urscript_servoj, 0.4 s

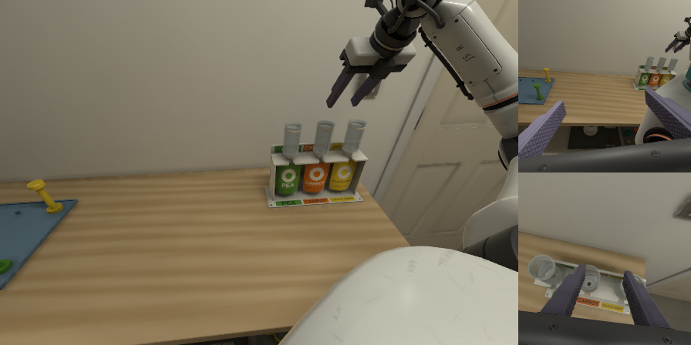R joints 105 95 -65 103 -104 101 33, 393 -607 1196, 49 -31 -82, -54 -84 0, 60. L joints 121 128 -36 130 -18 87 12, 150 272 1325, 68 -65 -34, -61 -76 25, 128. Torso joints 384. Base. Head -43 36. Camera 134 -60 1369, 59 -55 -59, -68 -73 0
servoj([1.8315, 1.6607, -1.1258, 1.7976, -1.8237, 1.7697, 0.5776]) # right
rq_move(136) # right
servoj([2.1080, 2.2268, -0.6248, 2.2658, -0.3176, 1.5114, 0.2082]) # left
rq_move(0) # left
set_torso([0.384])
set_base([0.000, 0.000, 0.0000])
set_head([-0.7520, 0.6275])

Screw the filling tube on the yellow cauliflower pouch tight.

servoj([1.8305, 1.6564, -1.1256, 1.7982, -1.8262, 1.7725, 0.5815]) # right
servoj([2.1086, 2.2285, -0.6234, 2.2650, -0.3174, 1.5130, 0.2085]) # left
set_base([0.000, 0.000, -0.1068])
